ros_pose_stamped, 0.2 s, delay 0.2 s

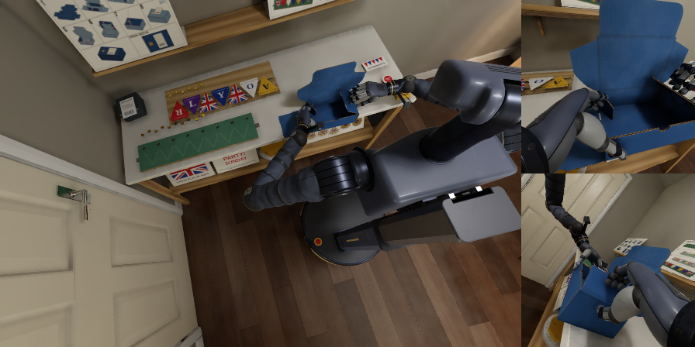R 470 -90 835, 11 68 -72, 11 72 69, 46, tips 15 19 125, 21 78 125, 4 81 126, -12 83 122, -27 81 109. L 467 104 803, 20 -64 -74, -98 -7 -20, 96, tips 15 10 124, 25 -109 123, 4 -102 125, -12 -97 121, -28 -98 106. Base. Camera -86 407 1806, 33 2 -94, -24 -97 -10
right_pose: {position: {x: 0.4696, y: -0.0898, z: 0.8350}, orientation: {x: 0.073, y: 0.926, z: 0.370, w: 0.031}}
right_gripper: {position: 0.0457}
right_thumb: {thumb_x: 0.0149, thumb_y: 0.0186, thumb_z: 0.1246}
right_index: {index_x: 0.0205, index_y: 0.0780, index_z: 0.1254}
right_middle: {middle_x: 0.0038, middle_y: 0.0806, middle_z: 0.1255}
right_ring: {ring_x: -0.0122, ring_y: 0.0830, ring_z: 0.1218}
right_little: {little_x: -0.0274, little_y: 0.0808, little_z: 0.1091}
left_pose: {position: {x: 0.4669, y: 0.1041, z: 0.8032}, orientation: {x: 0.658, y: -0.662, z: 0.318, w: 0.166}}
left_gripper: {position: 0.0960}
left_thumb: {thumb_x: 0.0151, thumb_y: 0.0095, thumb_z: 0.1238}
left_index: {index_x: 0.0246, index_y: -0.1086, index_z: 0.1232}
left_middle: {middle_x: 0.0039, middle_y: -0.1017, middle_z: 0.1254}
left_ring: {ring_x: -0.0123, ring_y: -0.0974, ring_z: 0.1211}
left_little: {little_x: -0.0275, little_y: -0.0977, little_z: 0.1056}
base: {forward: 0.0000, left: 0.0000, turn_left: 0.000}

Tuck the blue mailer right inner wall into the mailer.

right_pose: {position: {x: 0.4698, y: -0.0784, z: 0.8316}, orientation: {x: 0.059, y: 0.925, z: 0.374, w: 0.023}}
right_gripper: {position: 0.0365}
right_thumb: {thumb_x: 0.0148, thumb_y: 0.0217, thumb_z: 0.1247}
right_index: {index_x: 0.0211, index_y: 0.0716, index_z: 0.1255}
right_middle: {middle_x: 0.0038, middle_y: 0.0738, middle_z: 0.1245}
right_ring: {ring_x: -0.0123, ring_y: 0.0689, ring_z: 0.1219}
right_little: {little_x: -0.0274, little_y: 0.0712, little_z: 0.1093}
left_pose: {position: {x: 0.4666, y: 0.1049, z: 0.7961}, orientation: {x: 0.663, y: -0.661, z: 0.306, w: 0.172}}
left_gripper: {position: 0.0847}
left_thumb: {thumb_x: 0.0151, thumb_y: 0.0085, thumb_z: 0.1246}
left_index: {index_x: 0.0205, index_y: -0.1023, index_z: 0.1256}
left_middle: {middle_x: 0.0039, middle_y: -0.1019, middle_z: 0.1254}
left_ring: {ring_x: -0.0123, ring_y: -0.0972, ring_z: 0.1212}
left_little: {little_x: -0.0274, little_y: -0.0977, little_z: 0.1056}
